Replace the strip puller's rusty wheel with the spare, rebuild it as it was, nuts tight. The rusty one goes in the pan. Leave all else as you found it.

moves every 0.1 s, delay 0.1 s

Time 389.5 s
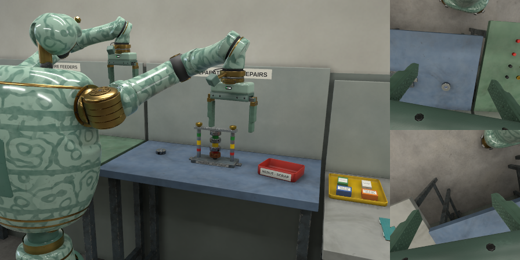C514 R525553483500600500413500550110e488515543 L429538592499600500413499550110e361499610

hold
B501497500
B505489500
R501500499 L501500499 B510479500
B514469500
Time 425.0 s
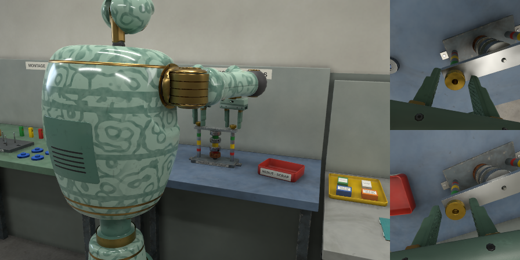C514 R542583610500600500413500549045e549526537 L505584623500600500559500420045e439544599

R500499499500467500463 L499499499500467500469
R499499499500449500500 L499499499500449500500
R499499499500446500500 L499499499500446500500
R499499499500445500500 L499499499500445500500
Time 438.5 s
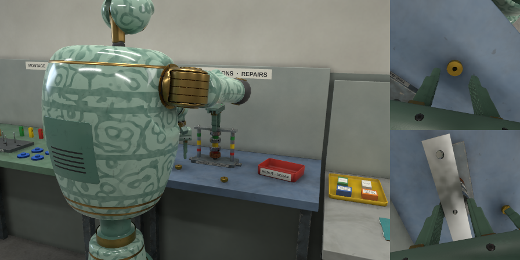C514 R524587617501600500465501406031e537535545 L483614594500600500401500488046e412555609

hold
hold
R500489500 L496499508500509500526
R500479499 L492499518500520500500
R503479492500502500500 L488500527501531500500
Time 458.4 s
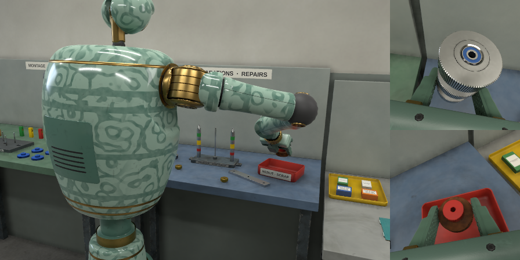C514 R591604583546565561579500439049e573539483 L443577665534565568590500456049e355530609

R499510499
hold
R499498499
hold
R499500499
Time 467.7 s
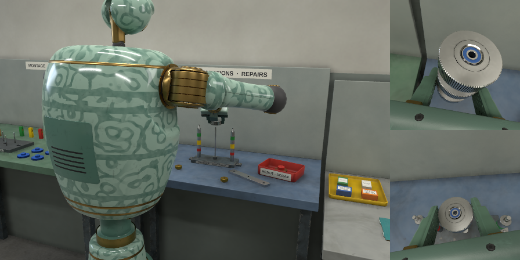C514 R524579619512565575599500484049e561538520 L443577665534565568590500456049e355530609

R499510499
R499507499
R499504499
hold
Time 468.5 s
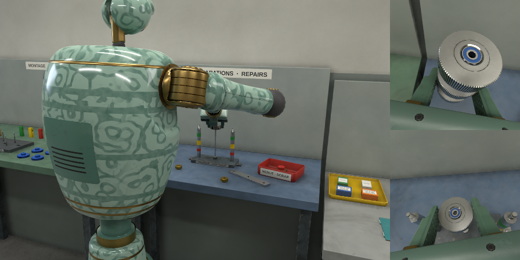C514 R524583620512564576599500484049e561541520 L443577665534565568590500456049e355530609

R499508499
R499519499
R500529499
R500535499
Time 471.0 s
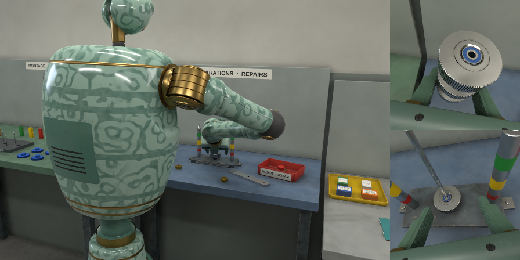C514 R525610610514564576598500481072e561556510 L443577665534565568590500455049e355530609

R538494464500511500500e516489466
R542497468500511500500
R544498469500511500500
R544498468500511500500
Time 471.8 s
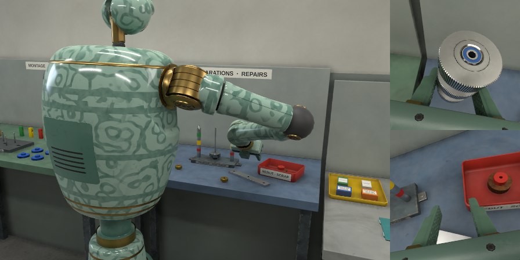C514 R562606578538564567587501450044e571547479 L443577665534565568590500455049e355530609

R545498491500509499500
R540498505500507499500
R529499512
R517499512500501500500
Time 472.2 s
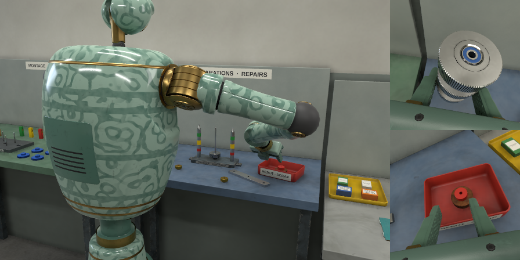C514 R582606574547564561580500439044e572544475 L443577665534565568590500456049e355530609

R507499506
hold
hold
hold
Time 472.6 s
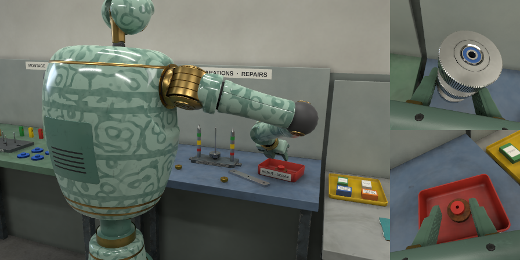C514 R586606578547564561579500439044e572544477 L443577665534565568590500456049e355530609

R503504504
R506510508
R507516510
R508519510
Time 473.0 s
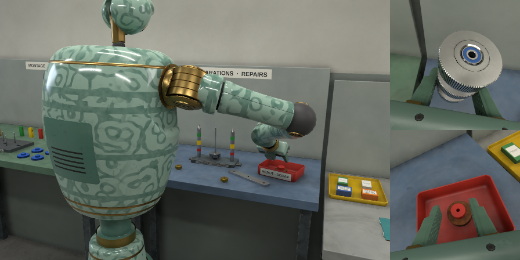C514 R588609581547564561579500439044e572545480 L443577665534565568590500456049e355530609

R505518506
R501514502
R500507500500500500500
R500503499
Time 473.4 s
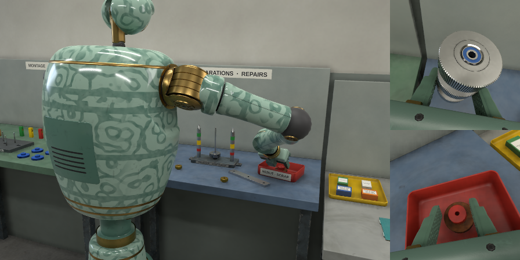C514 R590616583547564561579500439044e570549484 L443577665534565568590500456049e355530609

hold
R500500499
R500500499500500500474
hold
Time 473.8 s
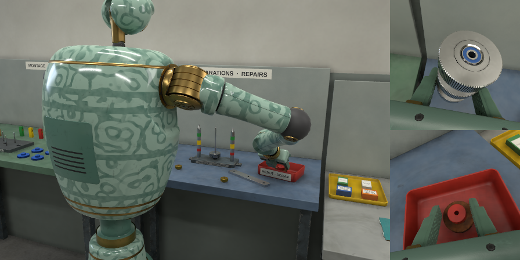C514 R590617583547564561579500439044e570550485 L443577665534565568590500456049e355530609

hold
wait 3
R500497499
R498494500
R490488503500498500500
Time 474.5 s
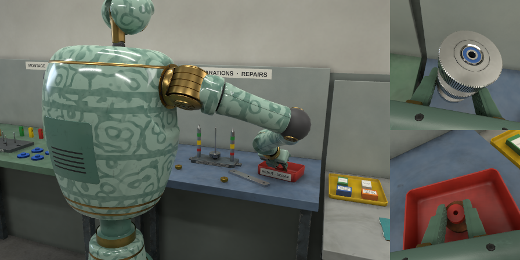C514 R590617583547564561579500439026e570550485 L443577665534565568590500456049e355530609

R481482506500496500500e503491502
R470478509500494500500
R460477512500492500500
R455476515500491500500
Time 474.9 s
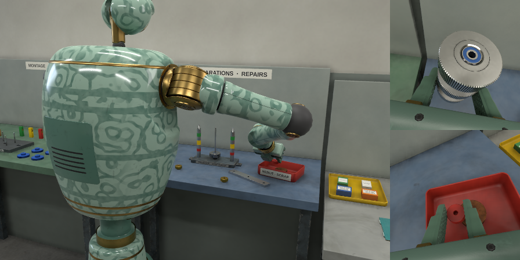C514 R584611585545564562581500442026e571547485 L443577665534565568590500456049e355530609

R455476515500490500500
R456477514500490500500
R455476515500490500500
R455476514500491501500
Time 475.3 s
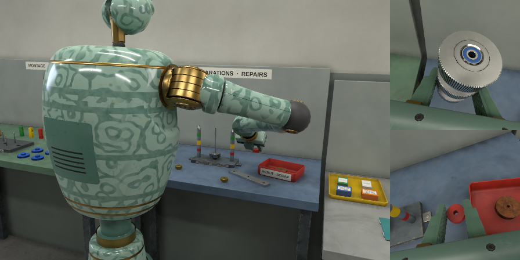C514 R562600592534564569590499456026e571545490 L443577665534565568590500456049e355530609

R454476514501491501500
R455476514501490500500
R456476515500490500500e495491526
R457477518500491500500
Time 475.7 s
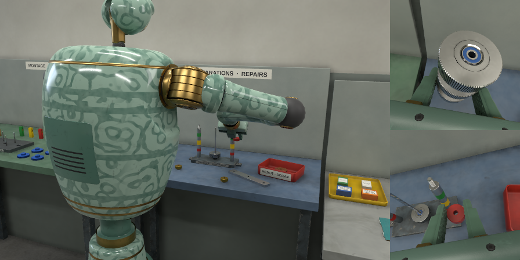C514 R542589599524564573595500469026e569544499 L443577665534565568590500456049e355530609

R460478522500491500500
R470483530500493500500
R481487534500495501500
R492492529
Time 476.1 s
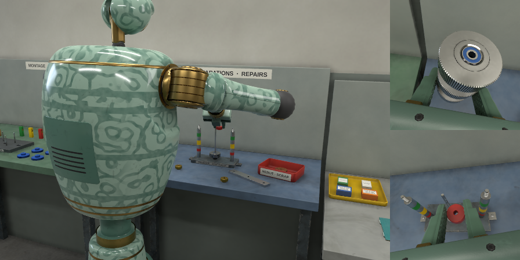C514 R525580609515564575598499481026e565540513 L443577665534565568590500456049e355530609

R499497520501499500500
R501498509
hold
hold
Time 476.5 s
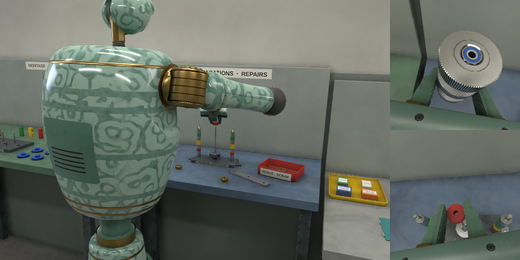C514 R523579619512564576599500484026e561539520 L443577665534565568590500456049e355530609

hold
hold
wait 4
R501505498
R501510498
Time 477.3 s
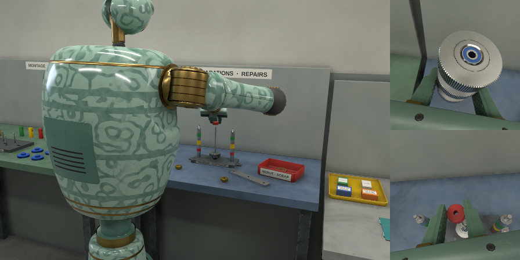C514 R523579619512564576599500484026e561539520 L443577665534565568590500456049e355530609

R501510498
R500507498
R500504499
hold
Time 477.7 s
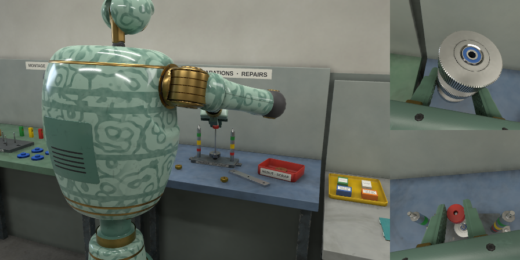C514 R524583619512564576599500484026e561541519 L443577665534565568590500456049e355530609

hold
hold
R500510498
R500522498
R501533499
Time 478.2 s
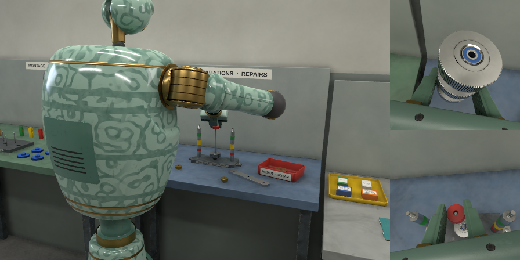C514 R524585619512564576599500484026e561543519 L443577665534565568590500456049e355530609

R501540499
R500542498
R500539498500499500500
R501529498
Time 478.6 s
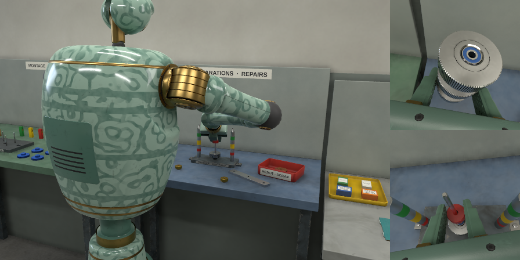C514 R524601619512564576599500484026e558552519 L443577665534565568590500456049e355530609

R500518498
R501510498
R501504498
hold
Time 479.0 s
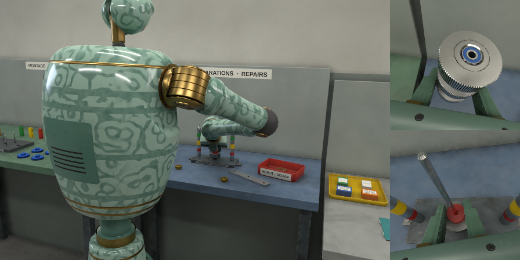C514 R524611619512564576599500485026e556556518 L443577665534565568590500456049e355530609

R501502498
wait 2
R501501498499501500526 L500497499501501499500
R501500498
R500499499500500500500
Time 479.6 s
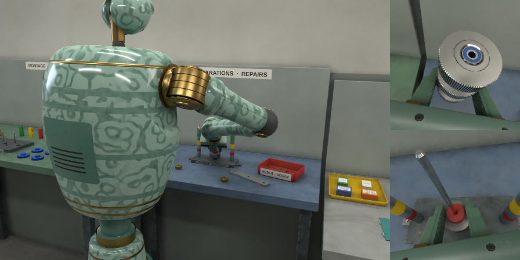C514 R524611619512564575599500484047e556556518 L443577665535564568589500455049e355530609

R499496498 L501497497
R499496489500501500500 L507497494
R499498478499503500500 L514496490
R501500468497508501500 L523495485
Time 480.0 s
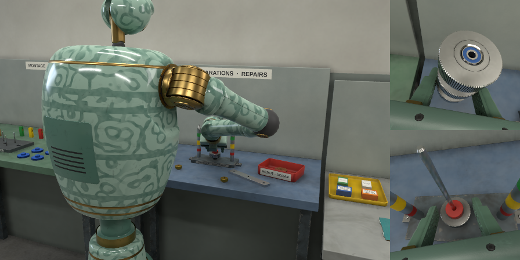C514 R524610616513565575599500483052e556556517 L445577664535564568589500455049e356531609

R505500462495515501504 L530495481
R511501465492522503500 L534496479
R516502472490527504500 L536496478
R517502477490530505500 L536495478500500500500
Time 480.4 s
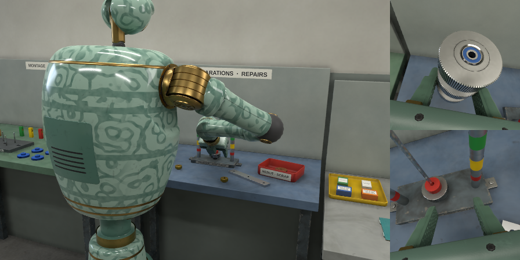C514 R527611601529572563591501458056e558559511 L459576656535564569589500455049e366532613

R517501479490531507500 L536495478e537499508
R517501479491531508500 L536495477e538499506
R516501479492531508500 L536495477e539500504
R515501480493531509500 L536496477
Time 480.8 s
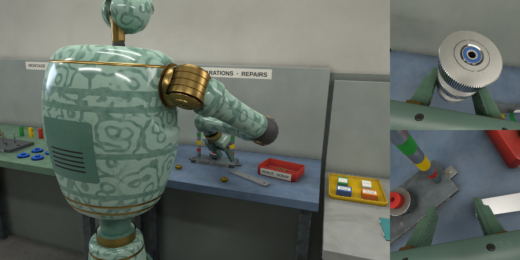C514 R535612592543583536563501422056e555562514 L475575647535564569589500455049e382532617

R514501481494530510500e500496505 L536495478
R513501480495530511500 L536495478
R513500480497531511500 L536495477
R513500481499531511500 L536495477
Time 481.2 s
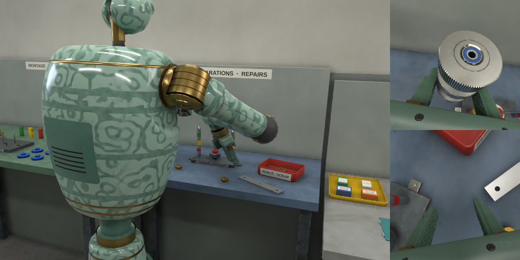C514 R541613583539592509521500402056e555561515 L491574638534564569589500455049e400533617

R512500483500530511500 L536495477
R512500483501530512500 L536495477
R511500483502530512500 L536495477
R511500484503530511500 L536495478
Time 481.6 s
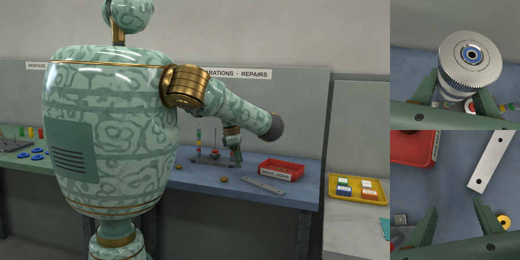C514 R547613576523597495475501403056e559558511 L508574628534564569589500455049e418534613

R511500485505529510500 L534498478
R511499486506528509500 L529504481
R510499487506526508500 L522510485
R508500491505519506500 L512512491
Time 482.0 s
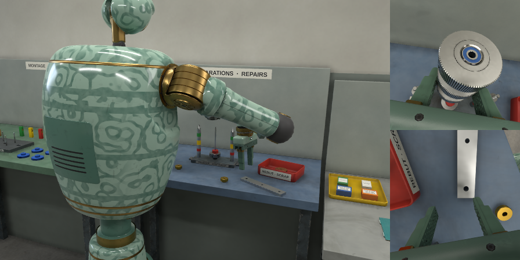C514 R552613570505600496436500424056e563557502 L522575620534564569589500455049e433535605

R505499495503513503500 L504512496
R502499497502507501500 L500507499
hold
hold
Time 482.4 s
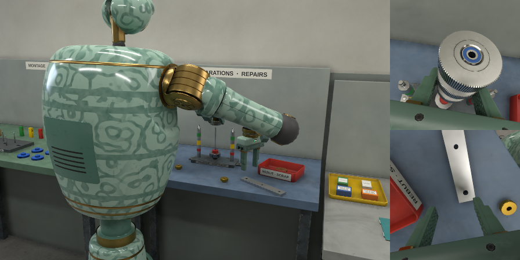C514 R554613568500600500423500436056e565556496 L525580618535564569589500455049e437537602

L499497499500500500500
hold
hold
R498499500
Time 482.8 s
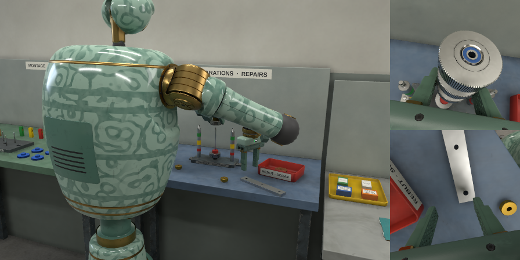C514 R554613568500600500423500436056e565556496 L525580619535564569589500455049e437537602

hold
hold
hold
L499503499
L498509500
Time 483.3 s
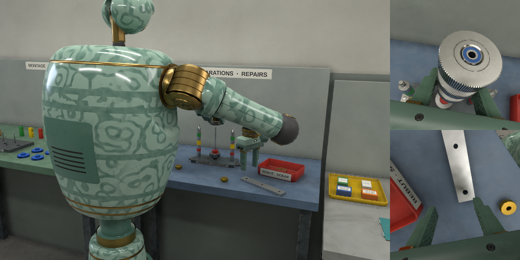C514 R554613568500600500424500436056e565556496 L525580619535564569589500455049e437537602

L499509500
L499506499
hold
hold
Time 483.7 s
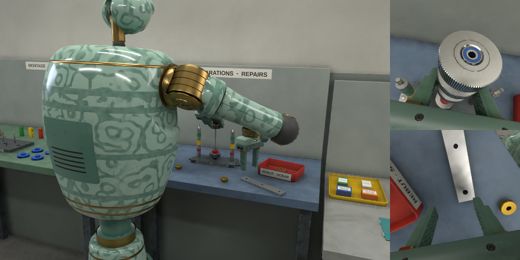C514 R554613568500600500424500436056e565556496 L525584619535564568589500455049e437540602

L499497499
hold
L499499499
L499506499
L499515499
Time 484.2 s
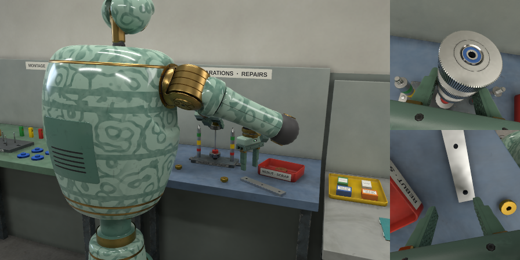C514 R554613568500600500424500436056e565556496 L525585619535564569589500455049e437540602

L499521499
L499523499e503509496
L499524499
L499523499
